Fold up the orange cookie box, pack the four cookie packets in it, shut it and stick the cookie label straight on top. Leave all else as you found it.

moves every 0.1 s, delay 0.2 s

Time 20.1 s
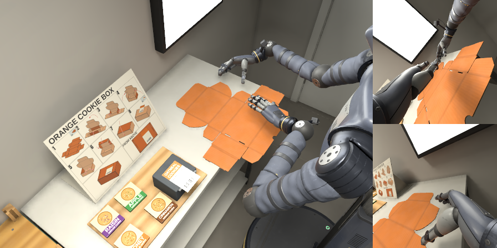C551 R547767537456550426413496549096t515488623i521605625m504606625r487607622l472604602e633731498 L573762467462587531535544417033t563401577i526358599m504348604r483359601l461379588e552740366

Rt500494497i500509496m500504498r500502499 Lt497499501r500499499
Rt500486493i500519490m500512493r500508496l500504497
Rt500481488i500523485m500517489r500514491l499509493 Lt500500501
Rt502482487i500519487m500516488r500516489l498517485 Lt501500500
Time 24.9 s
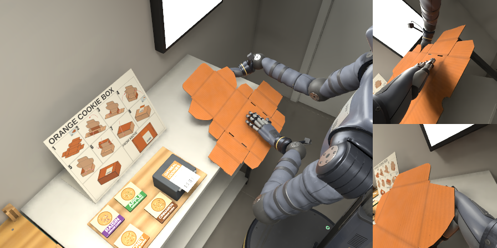C551 R531768517455550426413496550096t515464606i521630607m504630608r487631604l469625583e629737486 L573790467461586533534546418030t556396574i526357598m504345600r482355597l460377586e559744362

R499501501 L497503503489498487500i500500499m500504505
Rt501499499 L496505503489498486500i500502503m500506508r500502503
L495507502488498485500t499500500i500501502m500508509r500502503
Rt504496497 L495508502487498484500m500509511r500504505
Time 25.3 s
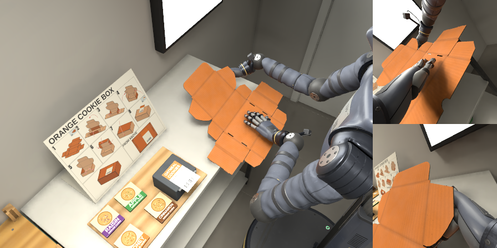C551 R531768517455550426413496550096t512466608i521630607m504630608r487631604l469625583e628737486 L575788467478595522543530415033t557396574i527355593m504342595r482352594l460377586e556742364

Rt506495497 L496509501487498486500i499501503m500507509
Rt509494496 L497511500m500511513r500505506
Rt512493495 Lm500512514r500506507
Rt513493495 Li499504506m500513515r500507508
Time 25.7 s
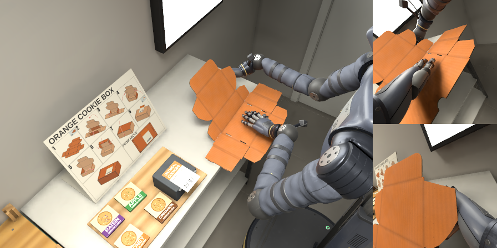C551 R531769517455550426413495550096t507467609i521630607m504630608r487631604l469625583e628737486 L575787468492599515547517413034t556396574i528354592m505341594r482351593l460377586e555742366

Rt512493494 Li499506507m500514516r500507509
Rt511494494 Li499506508m500515516r500507509
Li499506507m500515516r500508510
Rt508495495 Lm500513515r500506507
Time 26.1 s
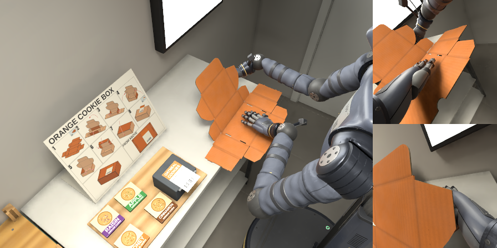C551 R530769517455550426413495550096t512465607i521630607m504630608r487631604l469625583e628738486 L575787468493599515547517413033t556396574i527354594m505342596r482352594l460377586e555741366

Rt507495495 Li499506506m500513514r500507507
Lm500515515r500507508l500499498
R501498500 Li499504504r500508508
R507491494499497499500 Li499504505m500515515r500506506
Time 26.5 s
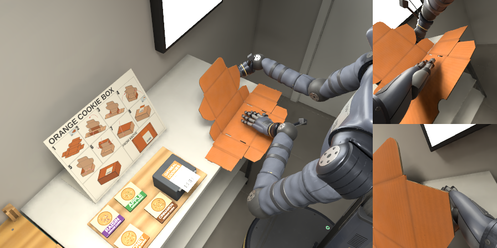C551 R530769517455550426413495550096t516464606i521630607m504630608r487631604l469625583e628738486 L575786468492598516547517413031t556396574i527356596m505344599r482355597l460377586e555741366

R514485488500496498500t505495495 Lm500515515r500507507
R521486486504499498500 Lm499516515r500506505l499498498
R525491486509503498500 Li499503503m499516515r500506504
R523495489513506499500t502495495 Lm499516516r500505503
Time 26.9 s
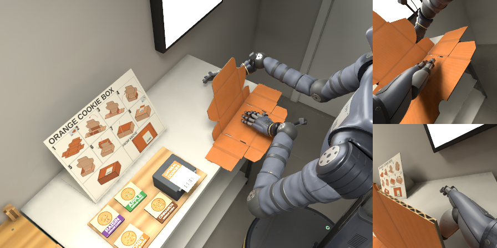C551 R533765514457550425412495547096t518464606i521630607m504630608r487631604l469625583e632739485 L574786468492598516547518413030t556396574i527357597m505345600r482356598l461378587e555741366

R519497493516508499500t501495495 Lm500516516r500504503l500499498
R516498494517508500500t499495495e527509478 Li500504504m500517517r501505504
R514499495517507500500 Lm500517517r501503502l500501500
R513501495517507500500t498495495 L497516496491499495500
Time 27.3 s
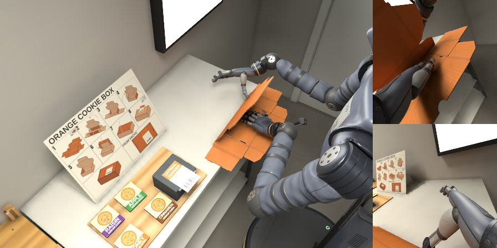C551 R543762510453564439416487552096t519463605i521630607m504630608r487631604l469625583e647744477 L575786468492598515547517413031t556396574i526356596m504344599r482355596l460377585e555741366

R512502495516506501500t498496495 Lr500502502
R507502497510503501500t498496496 Lm500518518r501505506
Rt498496496 Lm500519518
R500504501 Lr500505507
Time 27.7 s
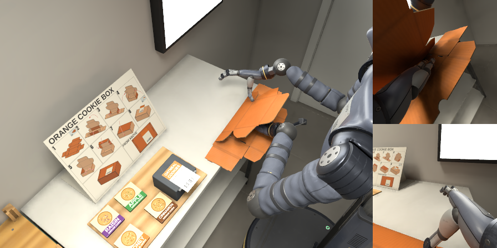C551 R548762508446576464422471556096t517464605i521630607m504630608r487631604l469625583e657747467 L575786468493599516547517413031t556396574i527356596m504344599r482355595l460378585e555741366

Rt498495495 Li499505505m499520518r500502503
Rt497495495 Li499505505m499521519r500503504
Rt497494495 Lm499522519r500505506
Li499505506m499522520r500505506
Li499505506m499523520r500506507
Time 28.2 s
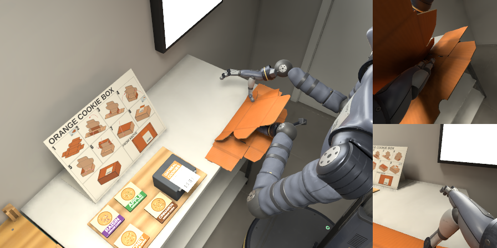C551 R548762508447577465422471556096t516464606i521630607m504630608r487631604l469625583e657747467 L574786468493598516547517413030t556396574i527357597m505345600r483355598l460378585e555741366

Rt497494494 Lr500505506
Rt496494494 Li499504505
Li499504504m499523520r500505505
Lr500504504
Rt496494494 Li499503503
Lm499524520
hold
Rt496493493
Lm499524521
R500504502499499500500 Lm499525521
R496505504493497500500t496493493
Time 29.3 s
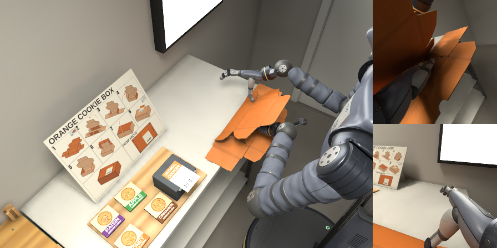C551 R548762508447577465422472556096t515463605i521630607m504630608r487631604l469625583e657747467 L574786468493598516546518413030t556396574i527357598m505346601r483356598l460378585e555741366

R491505506486494499500 Li499503503
R488504508484493499500t496494494
R486503509484493500500 Lm499526521r500504504
R484505509484493501500 Li499502502
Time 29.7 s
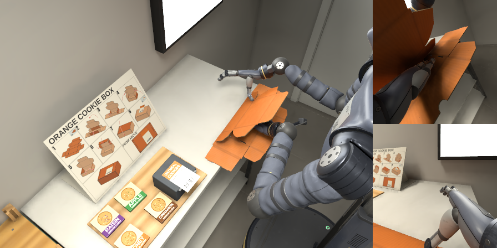C551 R546762508450572452419480555096t515463605i521630607m504630608r487631604l469625583e654746471 L574786468492598516546517413030t556396574i527357597m504346601r482356598l460378585e555741366

R482506510484492501500 Lm499526522
R479508511485492502500 Lr500503503
R476511513487493502500t492495494 Lm499526522
R472517516492496502500 Lm499527522
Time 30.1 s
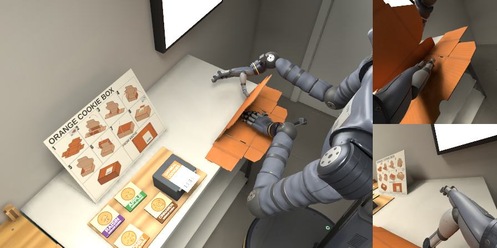C551 R540762510456558431414494550096t519462604i521630607m504630608r487631604l469625583e644743480 L574786468492598516547517413030t556396574i526357597m504346601r482356598l460378585e555741366

R471519517t493495495 Lr500503504
R481510512t502499500
R493503505501500501500t504500501 Li500502502
Rt504500501 Lm500528522
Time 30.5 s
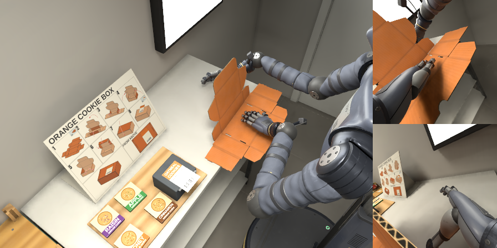C551 R530767516459550424411497546096t511463605i521630607m504630608r487631604l469625583e628737487 L574786469492598516546518413030t556396574i526357597m504346601r482356598l460378585e555741366

Lr500503503
Lr500502502
Li500502502
R498503502 Li500501502
Lr500502502
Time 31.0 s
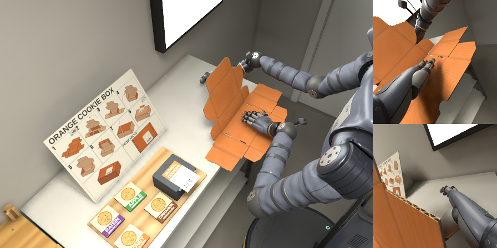C551 R529767516458550424411496546096t515463606i521630607m504630608r487631604l469625583e626736488 L574786469492598516547518413029t556396574i526358598m504346601r482356598l460378585e555741366

R498502502
Li500501501m500528522r501502502
hold
Li500500501
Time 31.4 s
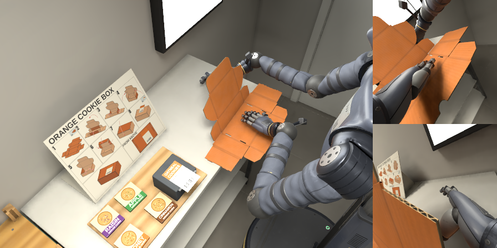C551 R529768516458550424411496546096t515463606i521630607m504630608r487631604l469625583e626735488 L574786468492598516547518413030t556396574i527357598m504346601r482356598l460378585e555741366

Rt500501501i500499501 Lm499529522
Rt500505505i499494506m500487504r500493504l500499501 Lr500501502
Rt501512511i497486512m500445503r500461511l501483515 Li500500499
Rt501519514i495480514m502422481r501421491l505446521
Rt500519512i496481511m503433466r502421462l509420495 Lm499529523r500501501
Rt501514507m503466466r503451452l508434463 Li500501501r500502502
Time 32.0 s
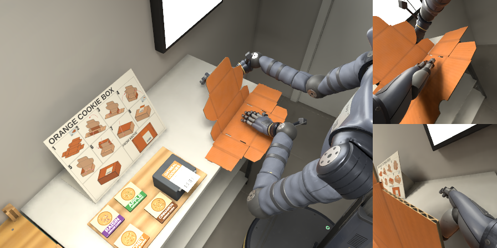C551 R529768516458550424411496546096t516471613i519622615m503595614r487607614l470616593e626735488 L574786468493598516547518413030t556396574i527357597m504346601r483355598l460378585e555741366

Rt500507503r501485468l505467457 Li500500501r500502501
Rt499503501m500498493r501498489l501494478 Li500501501r500501500
Rt499501500m500499496l501500496 Li500500501r500502502
R505499509501498499500t499507502i499495502r500500499l500500497 L499515496492499496500
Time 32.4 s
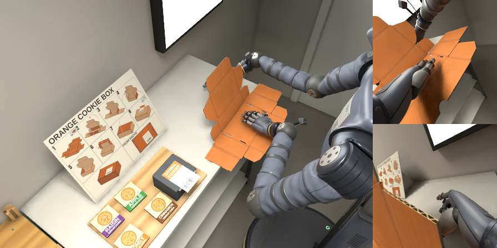C551 R529768516458550424411496546073t516487623i516606624m506545577r490540568l478539564e626735488 L574786468492598516547518413030t556396574i527356596m504346601r483355597l460378585e555741366

R519492524504495497500i499493502r500500499 L499509497494499496500r500503503
R530486536506493496500t500514503i500485504m500499499r500500498l500500497 L499504499496499497500i500500499r500502502e496498504
R535485539506492496500t500503500i500499500r500500499 L500500499497499498500i500499498
R536484538507492496500t500509500i500495499 L501496498498499499500r500498499
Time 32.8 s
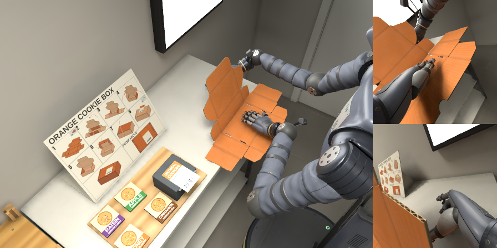C551 R533766521462553424410497543065t515493624i515601625m506544574r490540566l478539561e627733491 L574785469493598517546518413029t556396574i527356597m504347602r483356598l460378585e555741366

R536483536508491495500t500507499i500497498r500500501 L500493498i500499498m500521514r500498498
R537484528509490496500t500509499m500500501 L500491497i500498497
R538485516511488497500t500509499i500493499 L502489496i500498497
R538488502513487498500t500506500i500493500 L507491492500500501500m500500501
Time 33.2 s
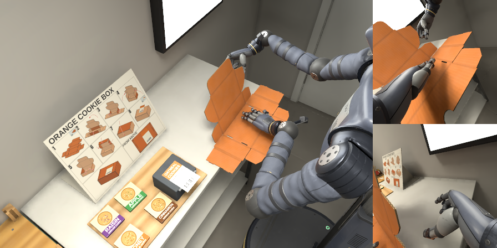C551 R549760537475563427405499532049t515503625i515591626m506543574r490540566l478539560e631725504 L574781469492598519547520414021t556396574i527358599m504363616r483355598l460378585e553741366

R536490490514486499500t501514500i501484500m500500498r500500498l500500498 L514497483503500504500m500493497e504503488
R533491482514486500500t500501500i500498500m500501500r500500499l501500500 L520504475505500506500m500479485e508506481
R531491478514486500500t500504500i500495500 L521507473506500507500m501481484
R531493477514486500500t500498500i500501500m500500501r500500501 L521508474505500507500m501485485
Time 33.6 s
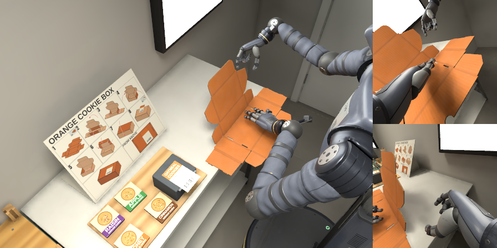C551 R565755540490576436401498513035t515513624i515582626m506543574r490540566l478539559e642723507 L577778465490598519546521414018t556396574i526359600m504368620r483355597l460378585e554741363

R531493478513487500500i500499500 L522507475505500507500m500493493
R530493478513487501500t500499500 L522507474506500507500m500497496e512505480
R526494477513486501500 L522507474506500507500
R520495475513486502500 L521508474506500506500
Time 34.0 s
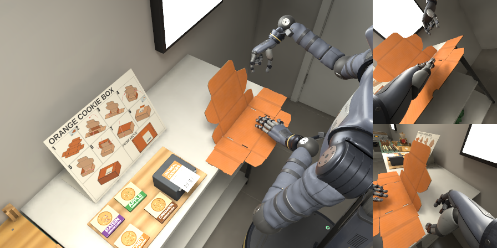C551 R579752531501588453400497493031t515515624i515579626m506544574r490540566l479539560e657726504 L586781454480594527543533416028t556396574i526359600m504348603r483355597l460378585e559745354

R512496473513486502500 L521508474505500506500
R505496472512486503500 L521508475506500507500e512503485
R498497471511485505500 L520510476506501507500
R491499470510485506500 L516515481507501507500
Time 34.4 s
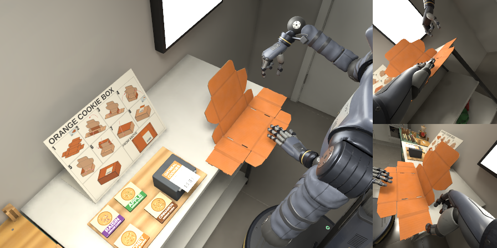C551 R588750521506596473404498472032t515514624i515579626m506543574r490540566l479539560e669726501 L595783443471589535539545420028t556396574i526359600m504347602r483355597l460378585e565746345

R485500468510485506500 L509523489508501506500
R481500467510485506500 L502529496509502506500
R479500468510485507500 L498532501509503505500
R478501468510485507500e486509494 L496533504509503505500e503502514
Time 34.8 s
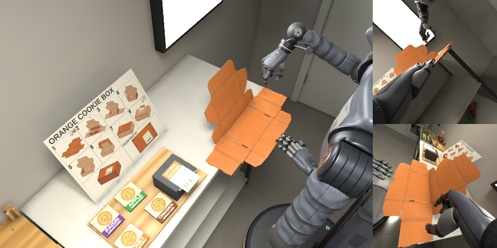C551 R584749507501600493414497448032t515514624i515579626m506543574r490540566l479539560e670729498 L601791435462580547532559426028t556396574i526359600m504347602r483355597l460378585e570748341

R477501468509485507500 L494532506509503505500
R477505469508486506500 L492525510507503504500
R475514472507488505500 L490514513
R474524477505491503500 L489504515501500500500
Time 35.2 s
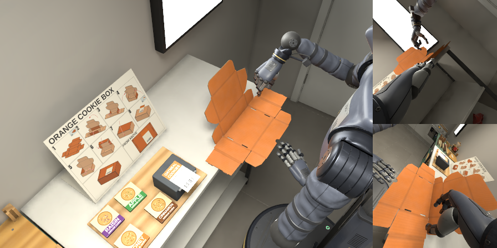C551 R575749496493600505426498432032t515514624i515579626m506543574r490540566l479539560e665731497 L600803437459570558525570433028t556396574i526359600m504347602r483355597l460378585e572748346

R476530486 L488500517
R478533493499500499500 L488499517500500500500
R480535496497501498500e483510487 L489498517
R484529497498501498500e485508488 L491498514
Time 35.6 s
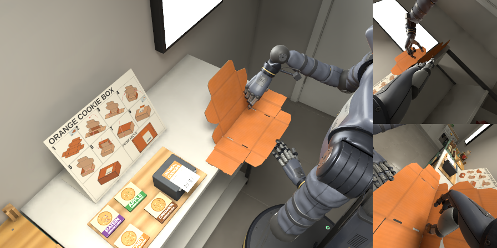C551 R564758486488599512436501423032t515514624i515579626m506543574r490540566l479539560e657735493 L595806444459568561523572435028t556396574i526359600m504347602r483355597l460378585e572748351

R492515499 L495499507
hold
hold
hold
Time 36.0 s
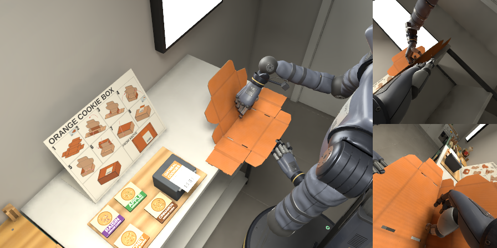C551 R558770485491599509435501424032t515514624i515579626m506543574r490540566l479539560e651738489 L591806449459568561523572435028t556396574i526359600m504347602r483355597l460378585e570748354

R500500500
hold
R500499499
R501498498
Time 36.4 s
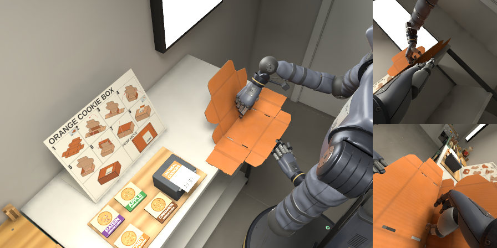C551 R558770485490599509435501424032t515514624i515579626m506543574r490540566l479539560e651738489 L592806449459568561523572435028t556396574i526359600m504347602r483355597l460378585e570748354

hold
R500500500
hold
R500500499
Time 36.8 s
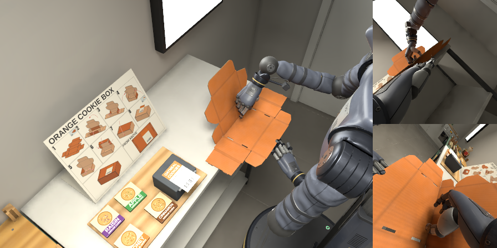C551 R558769485490599509435501424032t515514624i515579626m506543574r490540566l479539560e651738489 L592806449459568561523572435028t556396574i526359600m504347602r483355597l460378585e570748354

R503504493500501500500 L502498498500501500500
R507510487500503500500 L504495495
R507513486500503500500 L504494493500502500500
R505513490500502500500 L505494493500502500500
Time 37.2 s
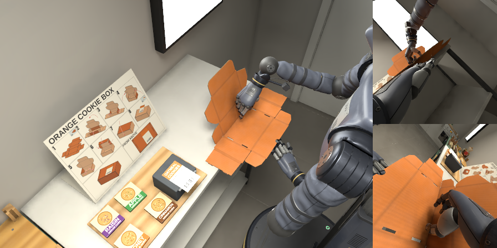C551 R558770484490599509435501424032t515514624i515579626m506543574r490540566l479539560e652738489 L592805449459568561523572435028t556396574i526359600m504347602r483355597l460378585e570748354

R502513495 L504494494500502500500
R502514499 L504493495500502500500
R502515500i500503500 L502486498
L499477501e489498495
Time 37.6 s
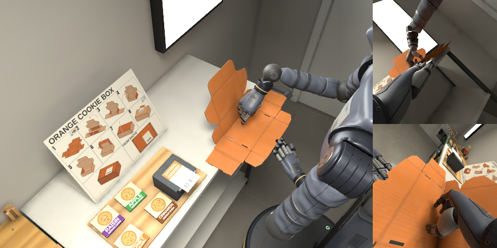C551 R560774479490599509432500427031t514514624i515577625m506543574r490540566l479539560e655740485 L594803446461568562521572434028t556396574i526358600m504347602r483355597l460378585e568747351

Ri501504501 L493473505m500498499r500499499e486497496
Rt502502500 L489473508r499497497e486496498
Ri501505501 L485477511m500496496r499495495
L481480514m499495494
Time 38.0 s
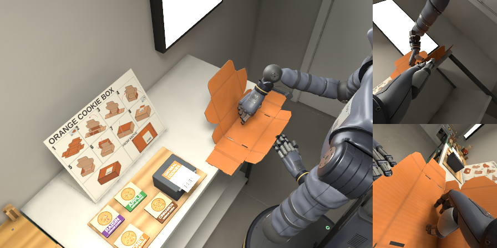C551 R560774479489599510432500427032t514513624i514577625m506543574r490540566l479539560e655740485 L594795445462569562520572433027t556396574i526358600m505350605r483359601l460378585e564746348

Rt503502501i502506501 L477486516499499500500m499495494
Rt503502501 L474492516496499498500m499499499r497495494
Ri502506501 L476497513491498495500m500501501r496495494
Rt503502501i502506501 L480499510487498494500r495495494e487495504
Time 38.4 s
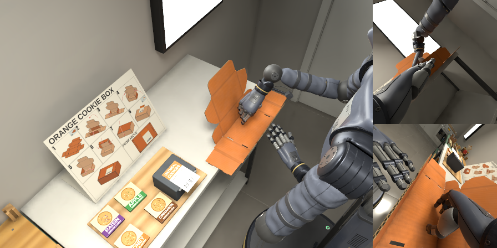C551 R560774479489599510432500427032t514514624i514577625m506543574r490540566l479539560e656740485 L586786451461569561521571433030t556396574i526358599m504345600r485357600l460378585e557744349

Rt503502501 L485501506485498493500e489495505
Ri502507502 L487503504484497492500r496498497e492496505
Rt504502500i502507501 L492504503489498494500r500501500
Ri502508501 L496504502495499497500m499502502r502501502
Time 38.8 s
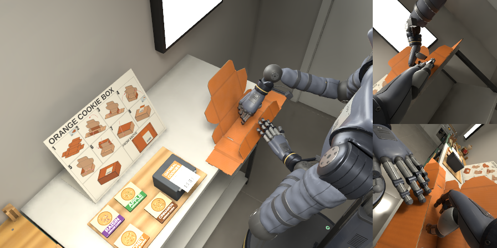C551 R560774479489599510432500427031t514514625i515578625m506543574r490540566l479539560e656740485 L580786454466581547527556422029t556396574i526358599m505345600r480351593l460378585e553742351

Lr502502502
Lm498503504r502502503
Rt504501500i502509500 Lr502502502
Lm498504504r502503503
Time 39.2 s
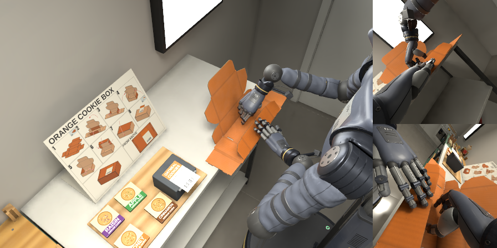C551 R560774480489599510432500427031t515514624i515578626m506543574r490540566l479539560e656740485 L580786454468585542530552420030t556396574i526358599m506345600r481352594l460378585e553742351

hold
Lm498503504r502502502
Rt504501501i502509501 Lm498504504r501503503
Lm497503504r501502501
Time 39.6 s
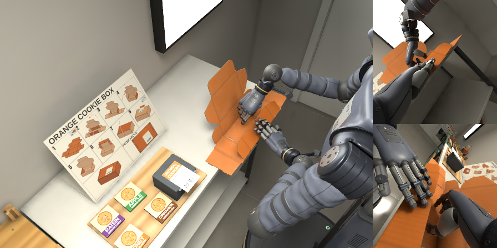C551 R560774480489599510432500427031t515515624i515578625m506543574r490540566l479539560e656740485 L580785454467584543529552420029t556396574i526358599m505346601r482354597l460378585e553742351

Ri501509501 L496506501r501503502
Lr500501500
Ri501510501 Lr500501499
Lr500500498
Rt504500501 Lr500500497
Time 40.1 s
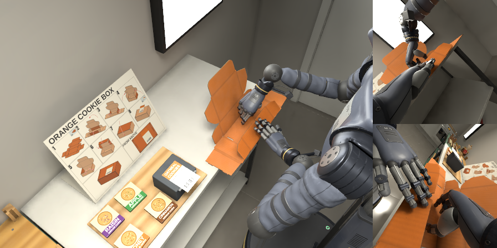C551 R560774480489599510432500427031t515515625i515578625m506543574r490540566l479539560e656740485 L580785454467584543529552420029t556396574i526358599m505347602r483355598l460378585e553742351

Rt504500500 Lm498503503r500501498
Lm498503503r499497495
Rt504499500i501511500 L496505501r499499500
L500503499503500501500m498504505r499497499
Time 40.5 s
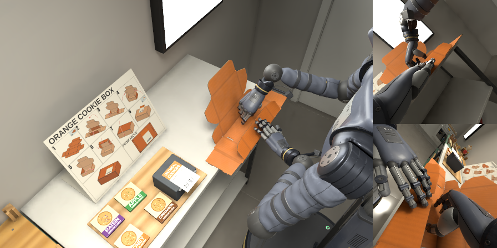C551 R560774480489599510432500427031t515515625i515578626m506543574r490540566l479539560e656740485 L580786454468584543529552420029t556396574i526358599m504346601r483355595l460378585e553742351

L506501496510501504500r500502505
L512503493514502506500m498504504
Rt505499500 L517507491514502506500m498502502
Ri501512500 L523513487511501504500m499502502
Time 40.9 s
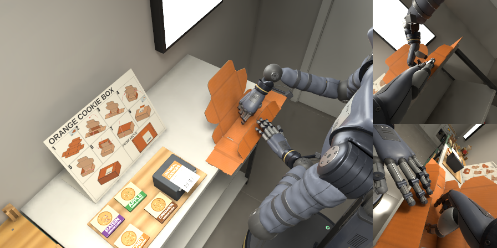C551 R560774480489599510432500427031t515515624i515578626m506543574r490540566l479539560e656740485 L582785453464578552525561425029t556396574i526358599m504347603r482353595l460378585e555743348

L527518483506501502500m501499499r500501501e519508498
L520514487m502498497
L507506496500500500500m502497497
Ri501512500
